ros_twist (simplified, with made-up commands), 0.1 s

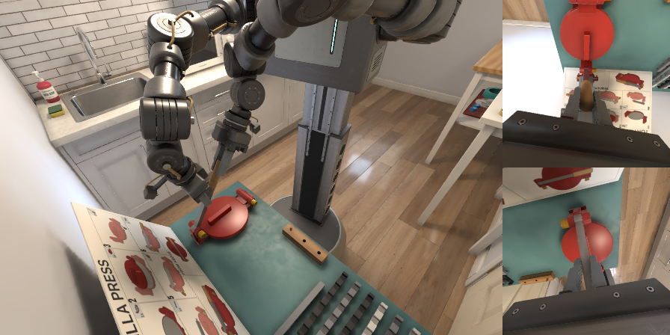R 567 -54 142, -25 4 -97, -15 -99 0, 16. L 504 -44 215, 58 -9 -81, 31 94 12, 22. Base. Camera 796 328 627, -56 -49 -67, -61 79 -7

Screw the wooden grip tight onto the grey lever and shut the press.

right_twist: {linear: {x: 0.000, y: 0.000, z: 0.000}, angular: {x: 0.00, y: 0.00, z: 0.00}}
right_gripper: {position: 0.000}
left_twist: {linear: {x: 0.000, y: 0.000, z: 0.000}, angular: {x: -0.02, y: -0.03, z: -0.03}}
left_gripper: {position: 0.032}
cmd_vel: {linear: {x: 0.000, y: 0.000}, angular: {z: 0.00}}
